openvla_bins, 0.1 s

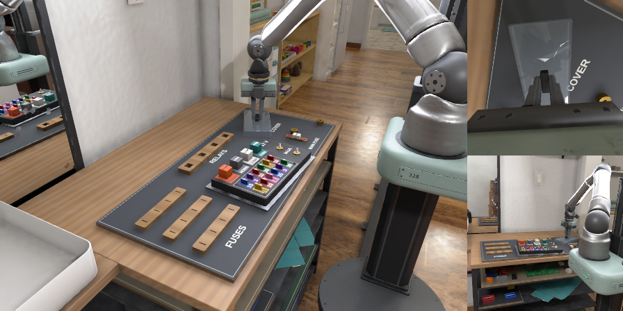R 79 -135 1198, 0 87 49, 100 1 -2, 13. Base. Camera 521, 0 -87 -49

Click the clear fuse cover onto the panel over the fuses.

129 121 120 128 132 130 0 128 128 128
